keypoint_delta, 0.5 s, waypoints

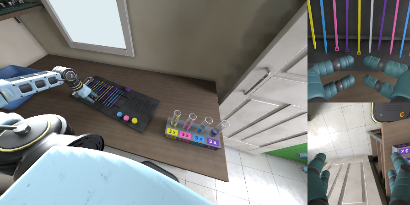R 467 314 5, 0 100 0, -90 0 44, 112, tips 19 -66 131, 19 66 131, -19 66 131, -19 -66 131. L -397 524 407, 6 99 10, 90 -1 -44, 13, tips 19 15 109, 19 -15 109, -19 -14 109, -19 15 109. Base. Head 26 53. Camera 566, 0 80 59, 100 0 0

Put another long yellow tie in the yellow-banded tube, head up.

R500500500 L501509496503500501495499505t500500500i500500500m500500500r500499500 B500500500
